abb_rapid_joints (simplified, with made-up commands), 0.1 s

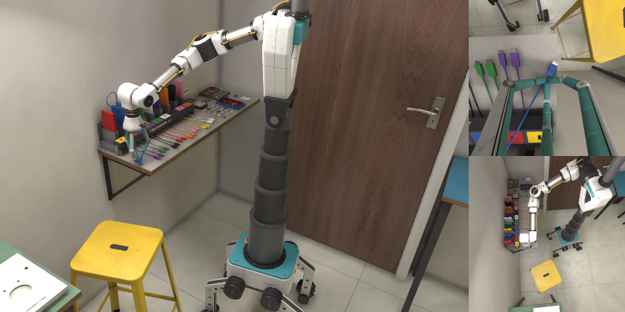R joints 67 2 -103 69 72 -70 27, 565 107 835, 0 0 -100, 69 73 0, 3, tips 0 -9 201, 7 5 200, -6 3 201. Torso joints 522. Base. Camera -278 1327 1737, 27 -81 -52, -94 -34 4
MoveAbsJ [67.2,1.6,-102.7,69.1,72.1,-70.3,26.8], v10, fine, tool0;
g_MoveTo 3.5;
Set_thumb [0.0,-8.9,200.8];
Set_index [7.2,5.2,200.0];
Set_middle [-5.7,3.3,201.4];
Set_torso [522.1];
Set_base [0.0,0.0,0.0];

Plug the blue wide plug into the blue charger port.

g_MoveTo 0.0;
Set_thumb [0.0,1.1,197.8];
Set_index [-0.8,-0.8,197.1];
Set_middle [4.3,-2.7,196.4];
Set_base [0.0,-0.2,0.0];
